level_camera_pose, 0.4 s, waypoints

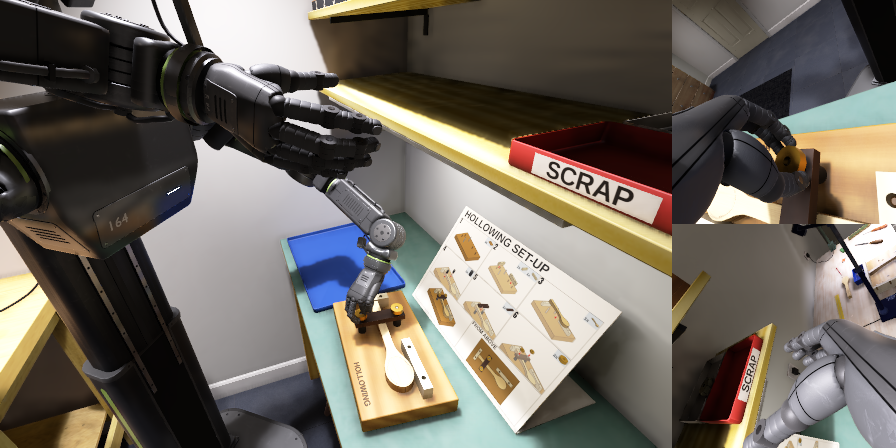R 4 58 309, 92 16 35, 29 30 -91, 81, tips 13 -10 103, 18 89 104, 3 90 105, -11 90 102, -24 88 86. L 10 600 615, 1 100 -1, 69 0 72, 25, tips 15 -21 105, 20 -57 105, 5 -59 106, -8 -34 48, -18 -34 44. Base. Camera 703, -4 49 87, 100 8 0
R501514327592516535529530409081t500500500i500500500m500500500r500500500l500500500 L502650404501600499569500572025t500500500i500500500m500500500r500500500l500500500 B500500500

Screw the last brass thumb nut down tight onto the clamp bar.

L502650404501600500481500598031t500503500i499496500m500497500
